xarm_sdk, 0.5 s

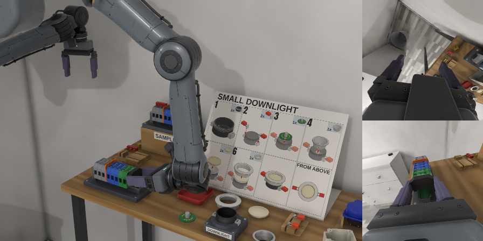R 103 -371 65, 34 91 -24, 94 -35 -1, 55. L 460 -54 268, 0 0 -100, 0 -100 0, 94. Base. Camera -1054 -744 707, 91 19 -36, 20 -98 0
right.set_servo_cartesian([103.0, -371.0, 64.6, -178.3, -76.1, 68.1])
right.set_gripper_position(497)
left.set_servo_cartesian([460.0, -54.5, 267.9, 180.0, 0.0, 0.0])
left.set_gripper_position(850)
base.move(0.0, 0.0, 0.0)

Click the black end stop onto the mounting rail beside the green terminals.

right.set_servo_cartesian([103.5, -368.4, 47.9, -177.0, -75.5, 66.9])
right.set_gripper_position(409)
left.set_servo_cartesian([460.1, -54.3, 268.0, 180.0, 0.0, 0.0])
base.move(-0.1, 0.1, 0.0)
